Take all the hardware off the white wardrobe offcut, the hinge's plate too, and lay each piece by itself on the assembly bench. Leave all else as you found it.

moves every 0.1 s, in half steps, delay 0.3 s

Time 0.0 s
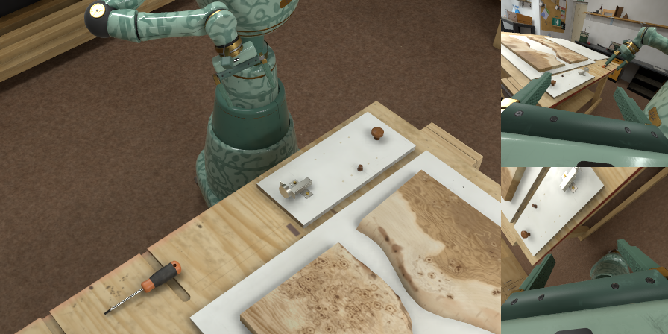C548 R495800587537590478409531474110e403753608 L564777674476507403403501524110e573769799

hold
R500506500e499492493 L500504500e504502499
R499518498e498466474 L500518500e510510500
R502534499e500470467 L500536500e513522500
R504550499501500502500e506506478 L502546499e507536499
R502556499e507532489 L500552500e499544498
R500550500501500502500e505538496 L498546501e500540500
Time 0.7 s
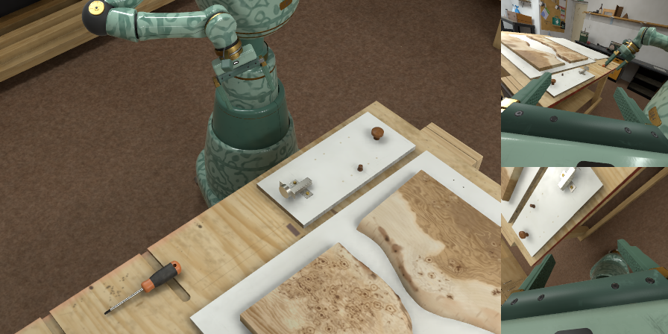C548 R495803587537590477408531474110e403750606 L564780674476507403403501525110e574770799

R500546500e505540496 L498540501e504536499
R500542500501500502500e503540498 L500536500e507534499
R500542500e503540498 L500536500e508532501
R500532500501500502500e502538499 L501526502e516524501
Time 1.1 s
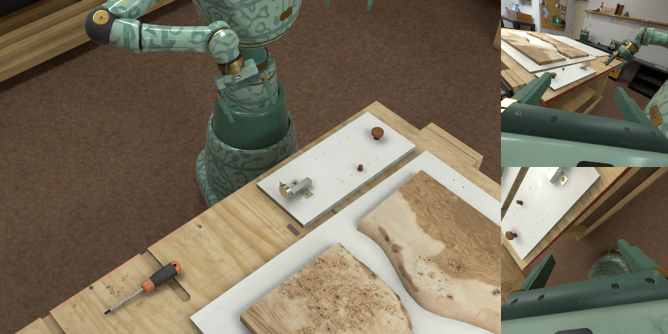C548 R495814587536591478408530475110e404754603 L564791674476507403403501524110e574778798

R500516500e502526499 L501512502e516512501
hold
hold
hold
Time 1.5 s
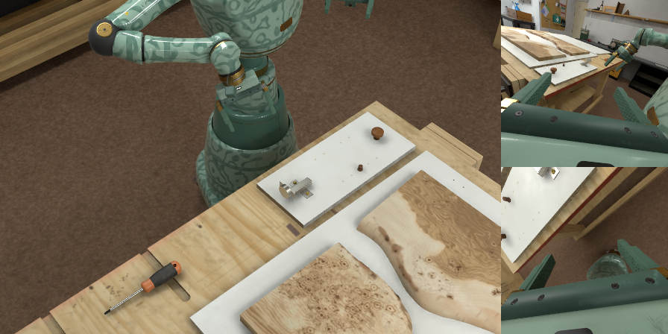C548 R495822587534591479408529475110e405763602 L564798674476507403403501524110e577785799

R500500500
L500500500
B501496499
B504488496
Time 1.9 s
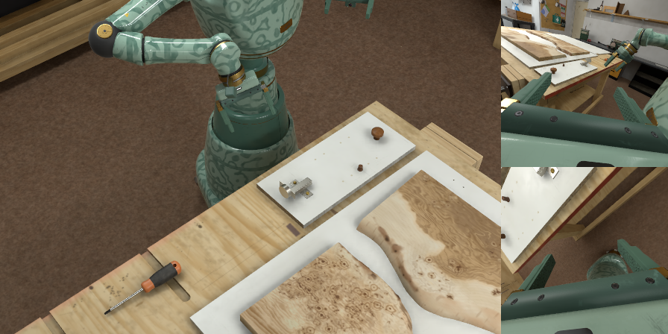C548 R495822587534591479408529475110e405764602 L564797674476507403403501524110e578785799

B507479493
B509470490
B511462488
B513456486
B515450484
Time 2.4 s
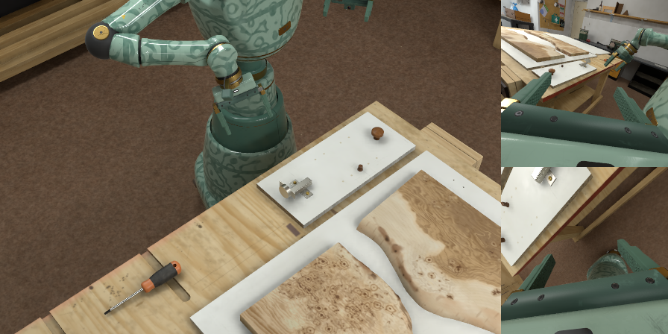C548 R492822582534591478407529476110e402764598 L562797669475507404403501526110e577785793

B517445482
B518441481
B518438480
B518439481
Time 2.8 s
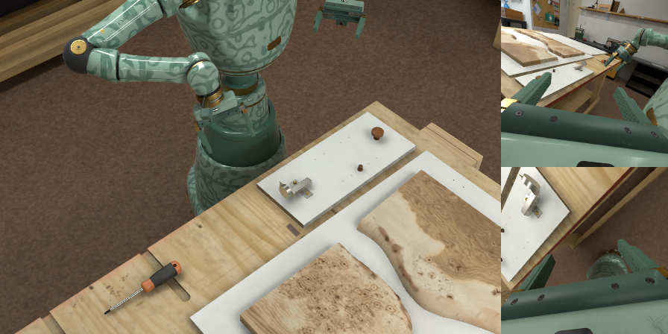C548 R481822567533591477407529479110e390764584 L554797650471507405404501529110e573785771

B518440481
B517442481
B516446483
B515450484
